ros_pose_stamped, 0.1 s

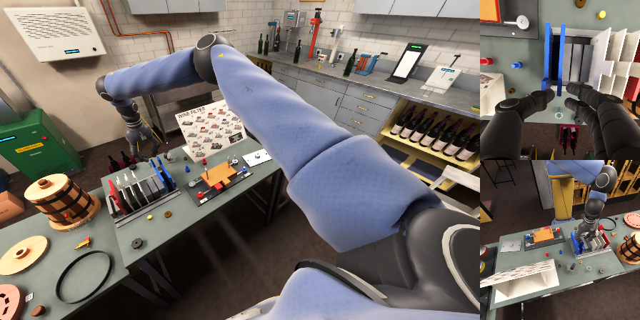R 949 25 191, 0 0 -100, -15 99 0, 18, tips 0 -21 176, 15 20 178, -15 20 178. Base. Camera 132 -44 777, 64 -36 -67, -49 -87 0
pose: {position: {x: 0.9491, y: 0.0252, z: 0.1908}, orientation: {x: -0.078, y: 0.997, z: 0.001, w: 0.000}}
gripper: {position: 0.0182}
thumb: {thumb_x: 0.0000, thumb_y: -0.0209, thumb_z: 0.1763}
index: {index_x: 0.0152, index_y: 0.0199, index_z: 0.1777}
middle: {middle_x: -0.0152, middle_y: 0.0195, middle_z: 0.1777}
base: {forward: 0.0000, left: 0.0000, turn_left: 0.000}

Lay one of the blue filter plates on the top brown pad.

pose: {position: {x: 0.9486, y: 0.0253, z: 0.1836}, orientation: {x: -0.078, y: 0.997, z: 0.000, w: 0.000}}
index: {index_x: 0.0152, index_y: 0.0200, index_z: 0.1777}
middle: {middle_x: -0.0152, middle_y: 0.0191, middle_z: 0.1777}
